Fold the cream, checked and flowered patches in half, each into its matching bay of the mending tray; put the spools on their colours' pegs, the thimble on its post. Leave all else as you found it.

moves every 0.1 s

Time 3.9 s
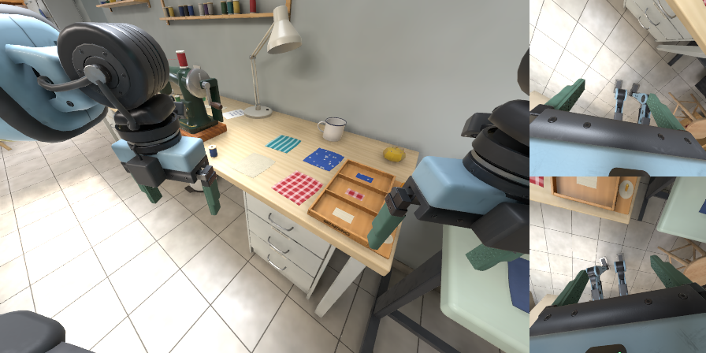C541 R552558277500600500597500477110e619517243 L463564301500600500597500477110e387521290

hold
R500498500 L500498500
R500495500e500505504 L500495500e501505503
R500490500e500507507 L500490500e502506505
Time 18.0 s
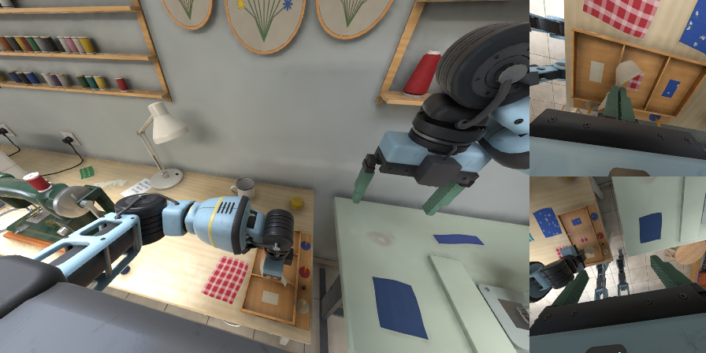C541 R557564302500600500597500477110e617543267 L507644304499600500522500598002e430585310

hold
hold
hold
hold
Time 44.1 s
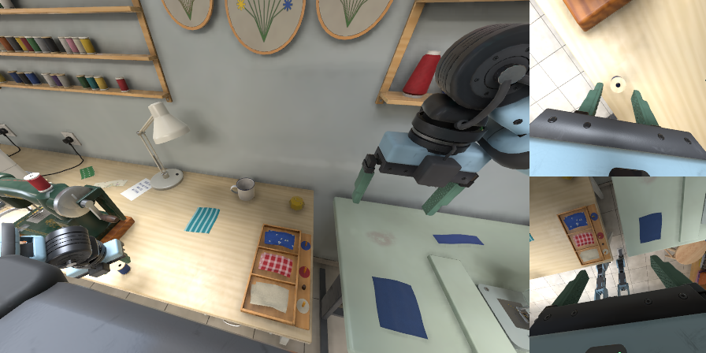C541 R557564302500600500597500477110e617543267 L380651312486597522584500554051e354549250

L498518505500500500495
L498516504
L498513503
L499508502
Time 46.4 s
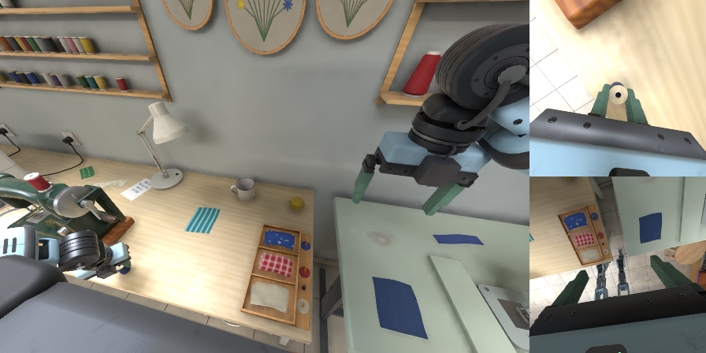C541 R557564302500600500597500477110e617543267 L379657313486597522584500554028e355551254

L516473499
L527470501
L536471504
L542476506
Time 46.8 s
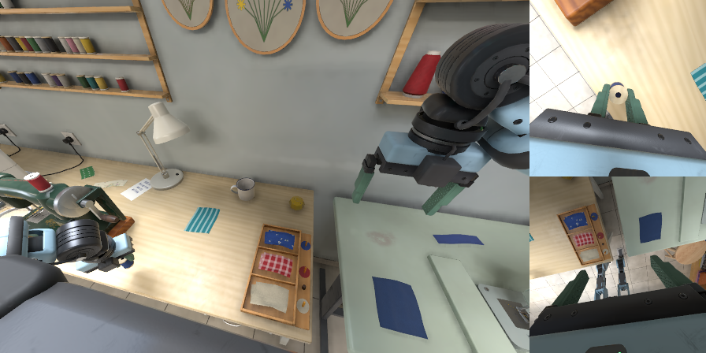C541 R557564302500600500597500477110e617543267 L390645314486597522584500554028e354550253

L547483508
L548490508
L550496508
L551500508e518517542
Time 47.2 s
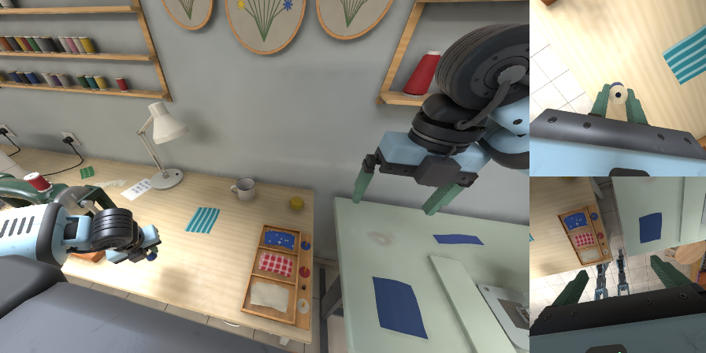C541 R557564302500600500597500477110e617543267 L411640317486597522584500554028e359556266

L551501508e523516544
L551500508
L551500508
L551500508
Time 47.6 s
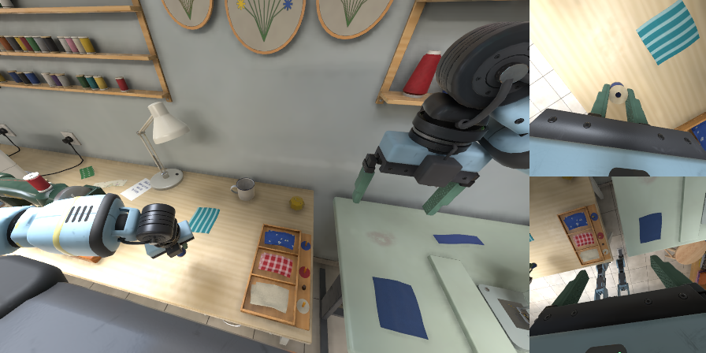C541 R557564302500600500597500477110e617543267 L434640320486597522584500554028e371563285

L550500508
L551500507e540512535
L551500507e543510532
L551500508e545511528
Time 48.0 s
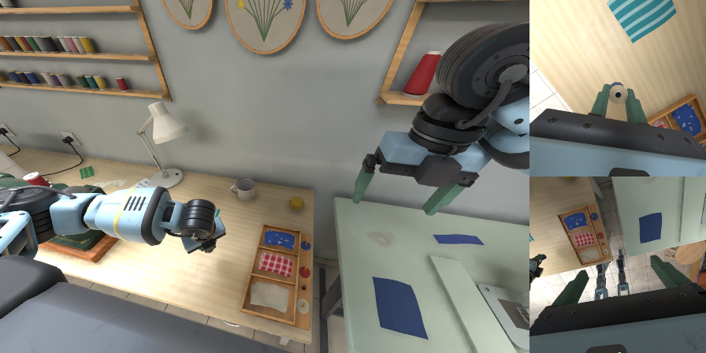C541 R557564302500600500597500477110e617543267 L456640323485597521584501554028e389569301

L550500508e545510524
L551501507e547509521
L551500508501500499500e547508518
L550500508
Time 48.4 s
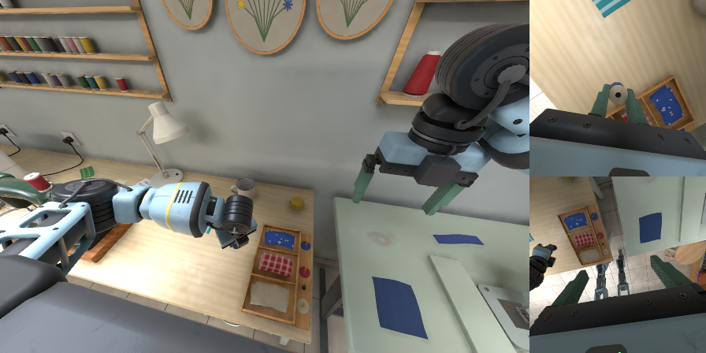C541 R557564302500600500597500477110e617543267 L478640326486597522584500554028e410573310

L550500507
L551499508
L550500507
L551500507
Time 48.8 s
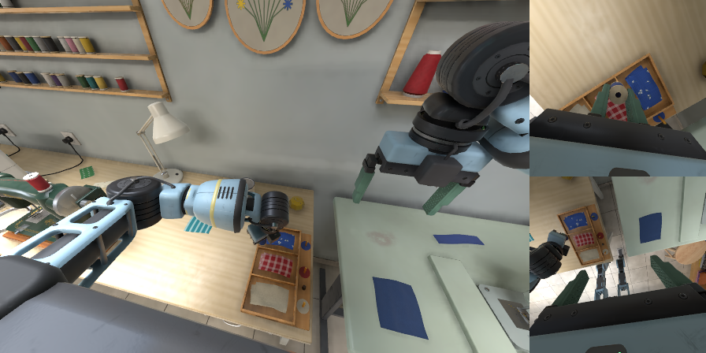C541 R557564302500600500597500477110e617543267 L501640329486597522584500554028e432575314

L551500508
L551500508
L550500508
L549500508
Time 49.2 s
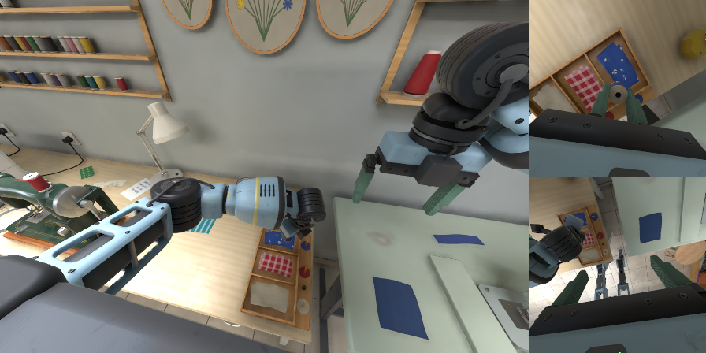C541 R557564302500600500597500477110e617543267 L523640332486597521584500554028e455575312

L545503507
L538507506
L522514504
L507517502
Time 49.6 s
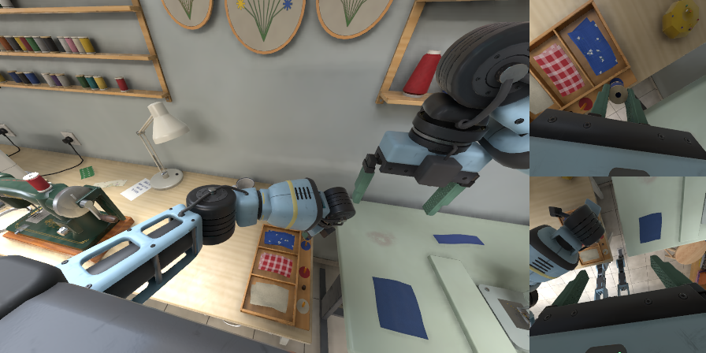C541 R557564302500600500597500477110e616543267 L539643335486597521584500554028e472575305

L499512501
hold
hold
hold
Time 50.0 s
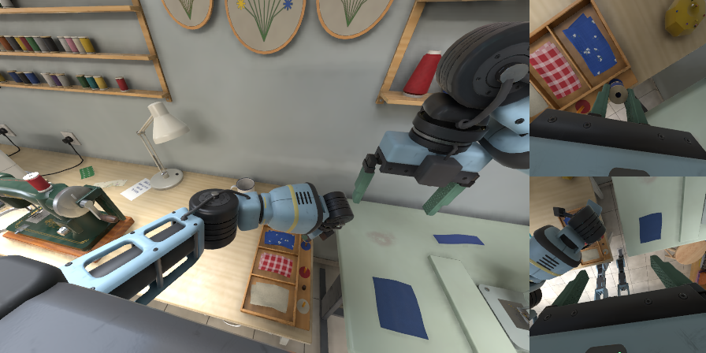C541 R557564302500600500597500477110e617543267 L539646335486597522584500554028e473577305

L500501500
L500503500
L500505499
L500505499
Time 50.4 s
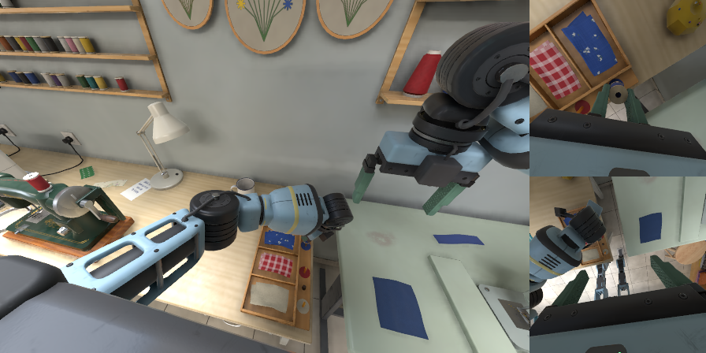C541 R557564302500600500597500477110e617543267 L539647334486597522584500554028e473577304

L501505500
L500505500
L500506500
L499506501
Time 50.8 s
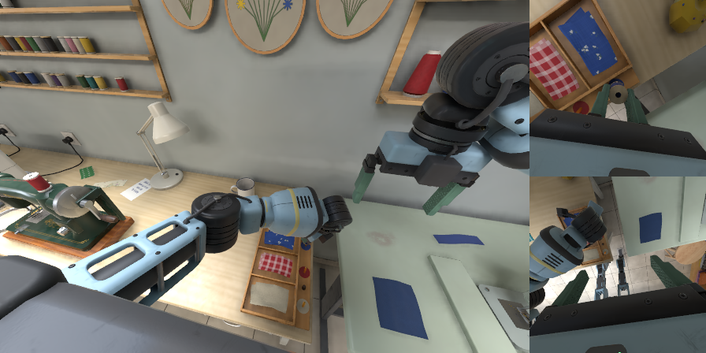C541 R557564302500600500597500477110e617543267 L539650334486597522584500554028e474578303

L499506500
L500506500
L500505500
L500505500
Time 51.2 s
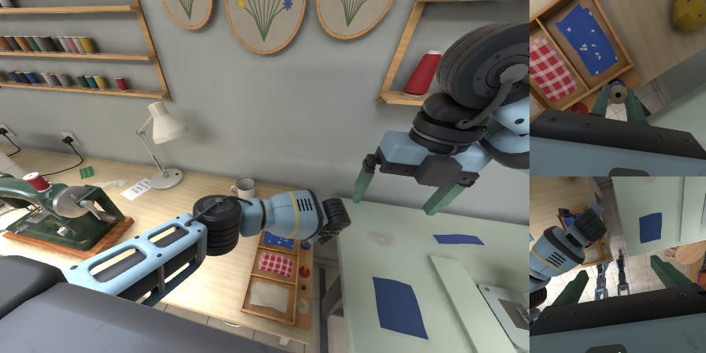C541 R557564302500600500597500477110e617543267 L539652334486597522584500554028e474579303

L500505500
L500506500
L500506500
L500505500
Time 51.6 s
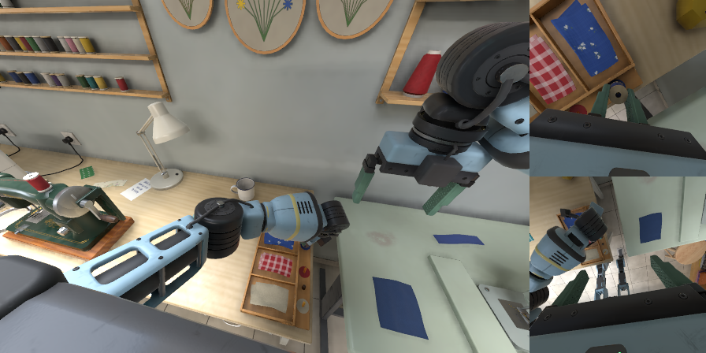C541 R557564302500600500597500477110e617543267 L539654335486597522584500554028e475581302

L500505500
L500506500
L500506500
L500505500
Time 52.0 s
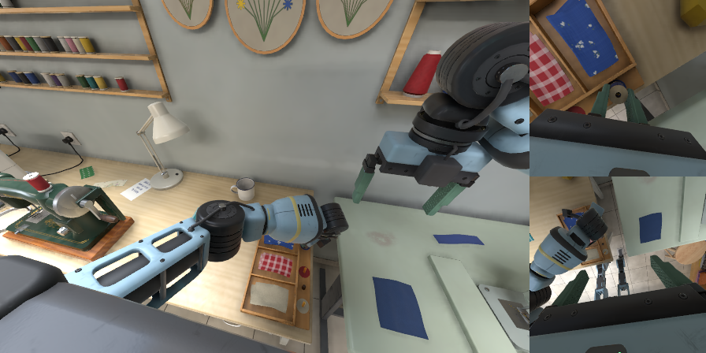C541 R557564302500600500597500477110e617543267 L539657335486597522584500554028e476582301

L500505500
hold
L500500500
hold
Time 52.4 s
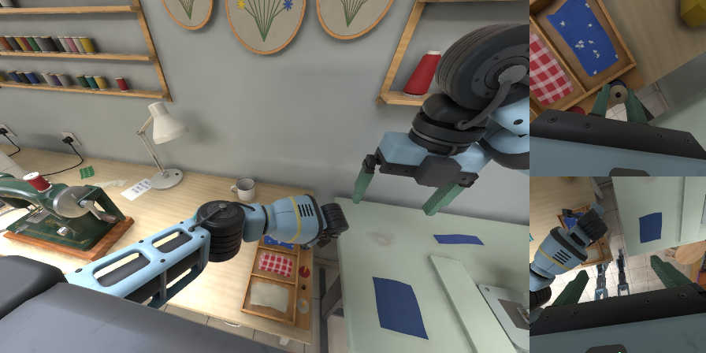C541 R557564302500600500597500477110e617543267 L539657334486597522584500554028e476582301

hold
hold
hold
hold
L500500500500500500513
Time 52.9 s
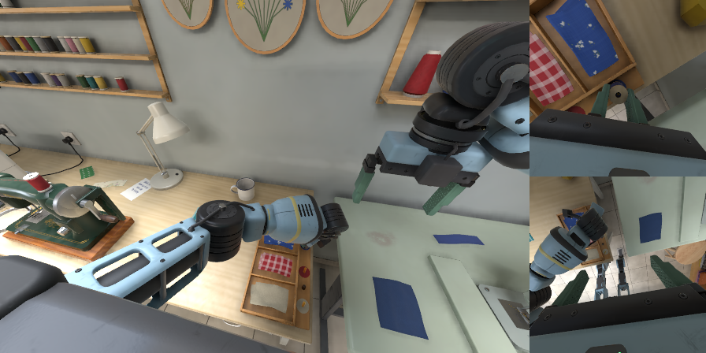C541 R557564302500600500597500477110e617543267 L539657334486597522584500554028e476582301

hold
hold
hold
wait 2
L500498500
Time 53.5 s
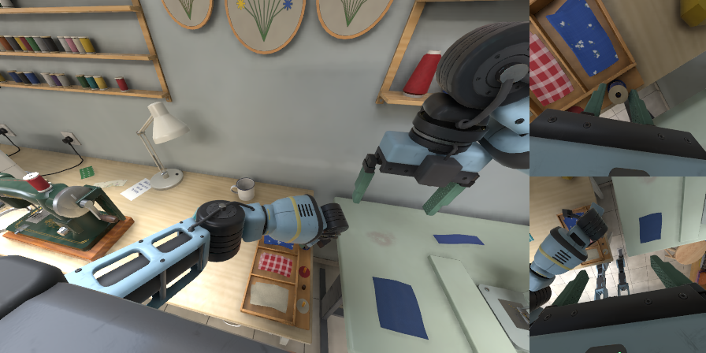C541 R557564302500600500597500477110e617543267 L539657334486597522584500554041e476582301

L500488500
L499477500
L495468500
L488463499
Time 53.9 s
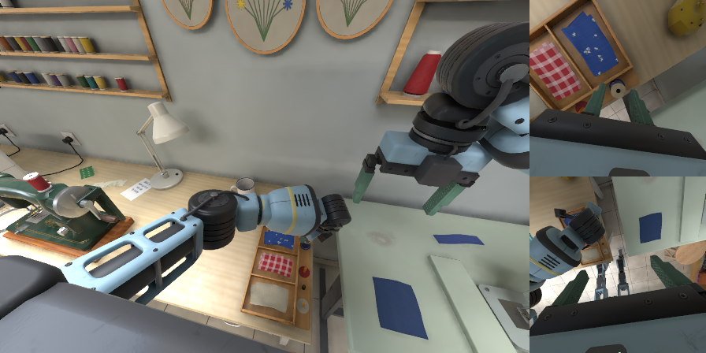C541 R557564302500600500597500477110e617543267 L538645334487597522584499554041e472578305

L474465496
L462470494
L455472494
L453472494
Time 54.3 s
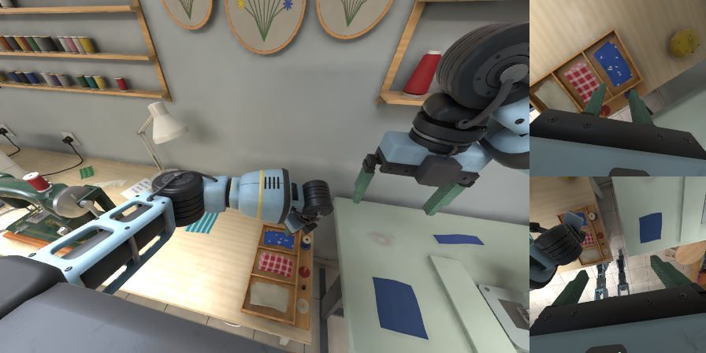C541 R557564302500600500597500477110e617543267 L521632332487597522584499554041e454571313

L453473494
L454473494
L454473493
L454473493e455490500
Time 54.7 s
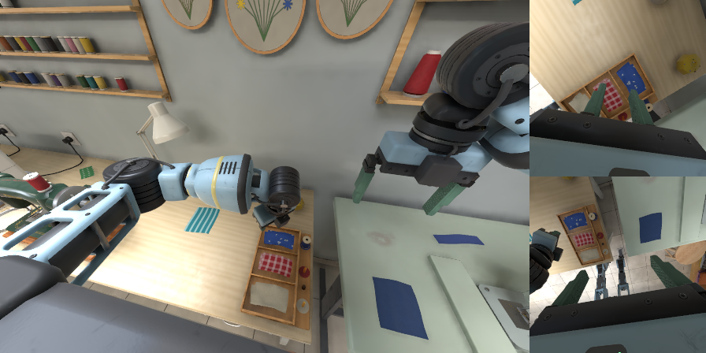C541 R557564302500600500597500477110e617543267 L501620329487597523584499554041e433565317

L454474494
L454474494e455478496
L457474495e458472494
L460476495e461479491
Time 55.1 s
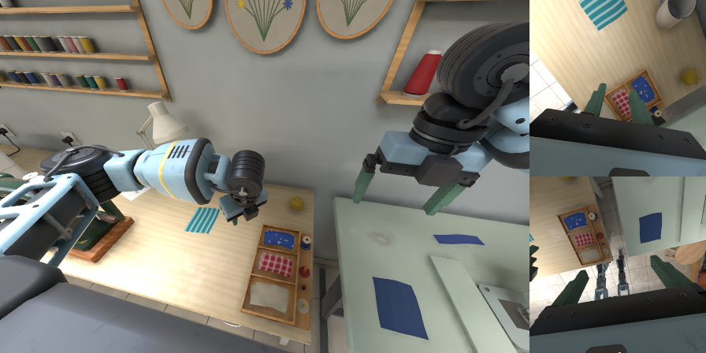C541 R557564302500600500597500477110e617543267 L481608327487596523584499554041e413557315

L469482495
L479489497
L490494499
hold
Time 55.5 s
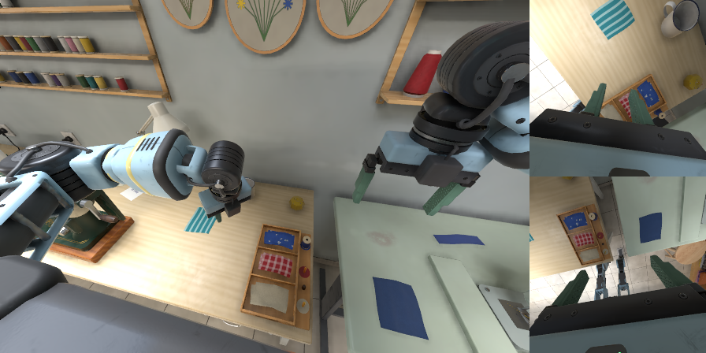C541 R557564302500600500597500477110e617543267 L473603326486597522584500554041e403553312

hold
hold
hold
B499501499
B499503498
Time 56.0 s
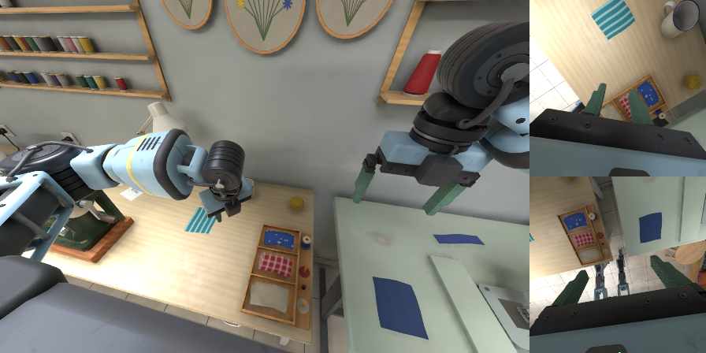C541 R557564302500600500597500477110e617543267 L473603326486597522584500554041e403553312

B498505496
B496508495
B495510493
B495511492
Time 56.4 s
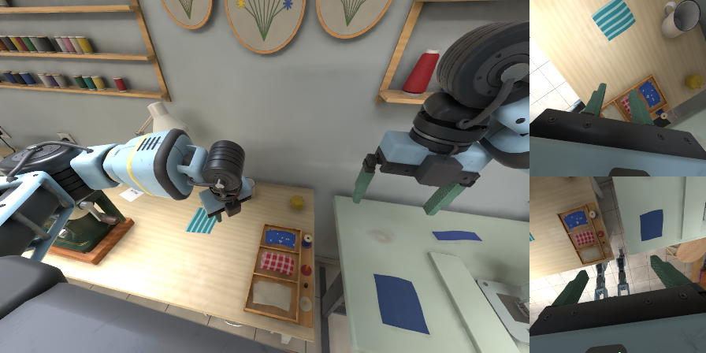C541 R557564302500600500597500477110e617543267 L473603326486597522584500554041e404553312

B494513490
B493515489
B492517488
B491519486
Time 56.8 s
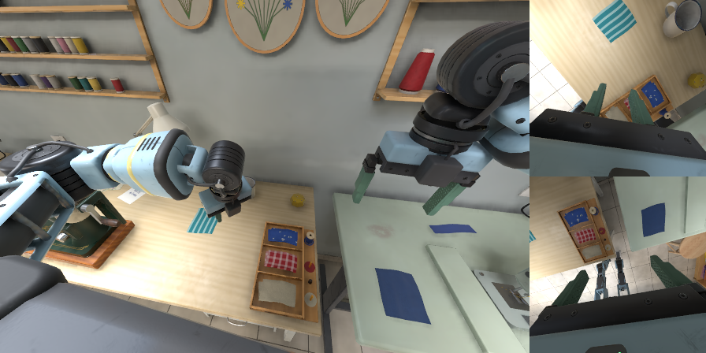C541 R557564302500600500597500477110e617543268 L473603326486597522584500554041e404553311

L499500500 B490521485
B489523484
B489524482
B488526481
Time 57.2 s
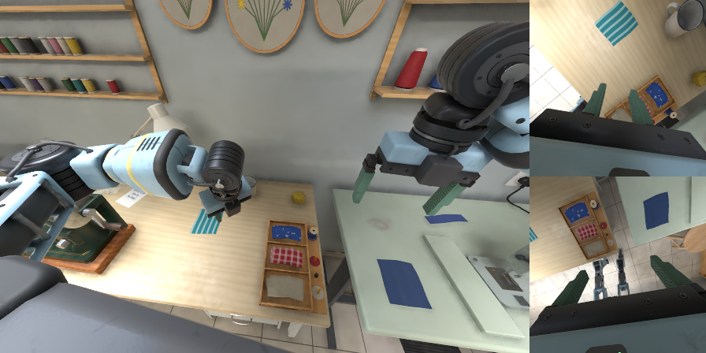C541 R557564302500600500597500477110e618543268 L473604326486597522584500554041e404553311

B487527480
B487529479
B486530478
B486531478
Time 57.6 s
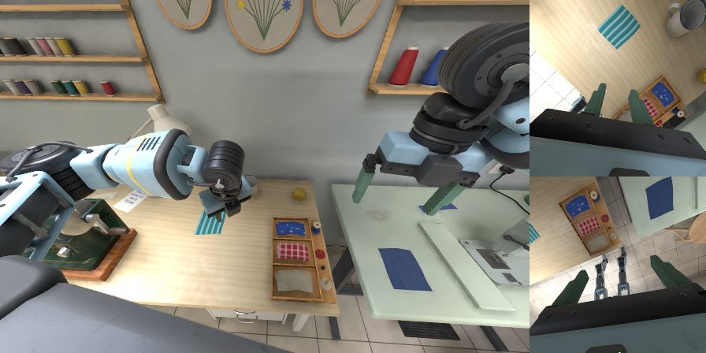C541 R557564302500600500597500477110e618543268 L473604326486597522584500554041e404553311

B485533477
B484534475
B484535474
B484536474
